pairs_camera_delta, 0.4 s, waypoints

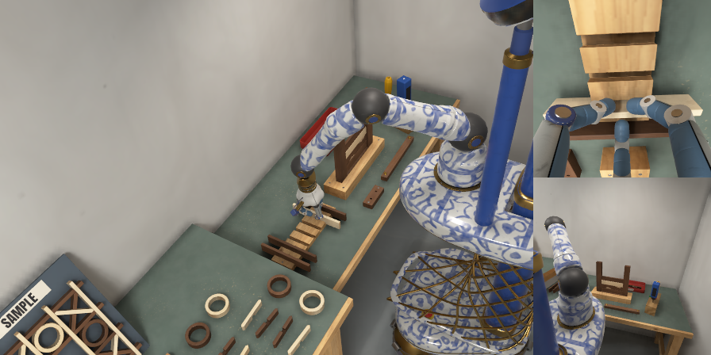R 166 122 1791, 22 62 75, -40 -64 65, 20, tips 0 -17 145, 14 6 145, -18 10 147. Base. Camera 1395, -15 -71 -69

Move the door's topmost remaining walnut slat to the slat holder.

position x=-9 y=-120 z=-90 rotation rx=-0.6 ry=-2.4 rz=-2.6 grip=+10 thumb thumb_x=+0 thumb_y=-5 thumb_z=+1 index index_x=+6 index_y=+5 index_z=+2 middle middle_x=-2 middle_y=+2 middle_z=+0 | base forward=+0 left=+0 turn_left=+0.0
